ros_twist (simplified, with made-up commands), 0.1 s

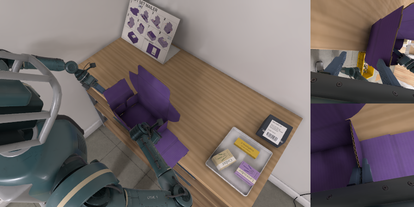R 438 -114 870, 54 -4 -84, -8 -100 0, 3. L 399 253 939, 27 -65 -72, -6 -75 66, 75. Base. Camera 126 -406 1811, 39 38 -84, 68 -74 -2

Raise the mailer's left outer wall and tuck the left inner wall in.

right_twist: {linear: {x: 0.000, y: 0.000, z: 0.000}, angular: {x: 0.00, y: 0.00, z: 0.00}}
right_gripper: {position: 0.001}
left_twist: {linear: {x: -0.012, y: -0.121, z: 0.058}, angular: {x: 0.04, y: -0.01, z: 0.00}}
left_gripper: {position: 0.075}
cmd_vel: {linear: {x: 0.000, y: 0.000}, angular: {z: 0.00}}
